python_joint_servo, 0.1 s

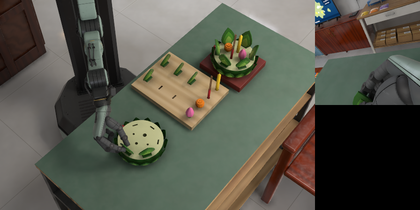R joints 4 11 97 2 -58 77, 737 -1 96, 57 57 -59, 52 -81 -28, 5, tips 20 42 148, 31 65 150, 8 66 150, -14 52 68. Torso joints 680. Base. Camera 1549 -83 1480, -56 15 -81, 27 96 -1
arm.servo_j([0.077, 0.195, 1.689, 0.033, -1.008, 1.350])
arm.gripper.move(0.005)
arm.move_thumb(0.020, 0.042, 0.148)
arm.move_index(0.031, 0.065, 0.150)
arm.move_middle(0.008, 0.066, 0.150)
arm.move_ring(-0.014, 0.052, 0.068)
torso.move(0.680)
base.move(0.000, 0.000, 0.000)

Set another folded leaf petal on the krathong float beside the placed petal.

arm.servo_j([0.077, 0.194, 1.687, 0.032, -1.006, 1.351])
arm.gripper.move(0.006)
arm.move_thumb(0.020, 0.041, 0.148)
arm.move_index(0.030, 0.066, 0.150)
arm.move_middle(0.008, 0.067, 0.150)
